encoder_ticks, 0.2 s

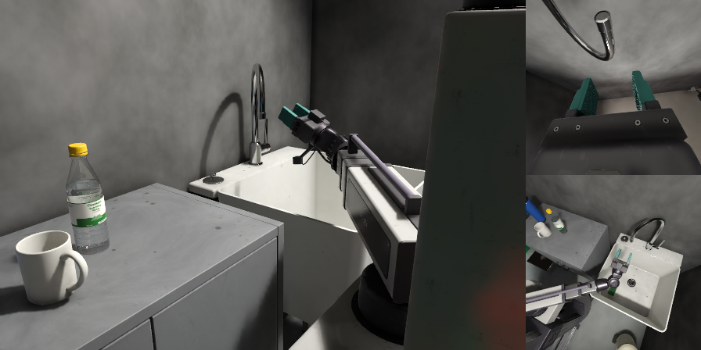R joints 52 65 65 124 -56 -110, 542 -415 1093, 89 0 46, 0 100 0, 56. Torso joints 539. Base. Camera -105 559 1309, 58 -75 -33, -79 -61 -1
2634,65,65,3458,1405,794,56,539,0,0,2048

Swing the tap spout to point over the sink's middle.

2635,64,64,3459,1404,794,56,539,23,-1,2048
